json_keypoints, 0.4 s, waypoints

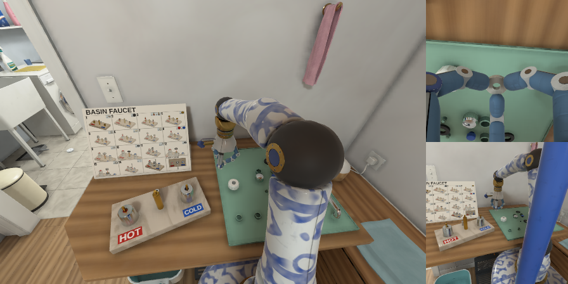R 492 30 77, 1 0 -100, 89 -46 1, 19, tips 0 -18 133, 15 8 133, -15 9 132. Base. Camera 25 139 570, 77 -11 -62, -14 -99 0
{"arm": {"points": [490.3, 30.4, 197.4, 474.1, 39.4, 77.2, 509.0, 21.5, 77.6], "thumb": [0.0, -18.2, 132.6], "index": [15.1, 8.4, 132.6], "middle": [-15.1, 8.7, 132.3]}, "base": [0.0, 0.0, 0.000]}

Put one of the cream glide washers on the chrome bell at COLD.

{"arm": {"points": [400.8, 154.2, 240.9, 390.2, 160.4, 120.9, 411.8, 149.3, 120.9], "thumb": [0.0, -14.8, 130.5], "index": [9.1, 5.7, 129.2], "middle": [-9.5, 5.3, 129.0]}, "base": [-0.1, 0.1, 0.000]}
